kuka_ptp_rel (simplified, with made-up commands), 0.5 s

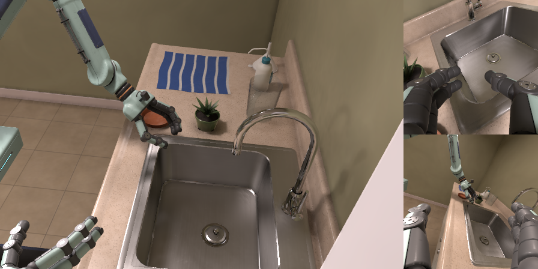R joints 41 25 10 117 30 95 -107, 498 -213 375, 20 98 -7, 91 -17 37, 152, tips 0 -92 177, 15 90 178, -15 90 178. L joints 21 26 8 126 144 27 -121, 672 268 240, 77 -26 -58, -43 -89 -17, 46, tips 0 39 177, 15 -29 178, -15 -29 178. Torso joints 523. Camera 774 -651 1055, 0 75 -66, 99 7 8

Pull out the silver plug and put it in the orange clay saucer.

L: PTP_REL {A1 -19.20, A2 8.09, A3 -11.99, A4 -9.21, A5 18.14, A6 -7.91, A7 -2.74}
L: GRIP(35.3)
L: SET_thumb({thumb_x 0.0, thumb_y -5.0, thumb_z -1.1})
L: SET_index({index_x 0.0, index_y 0.2, index_z 0.0})
L: SET_middle({middle_x 0.0, middle_y -0.4, middle_z -1.0})
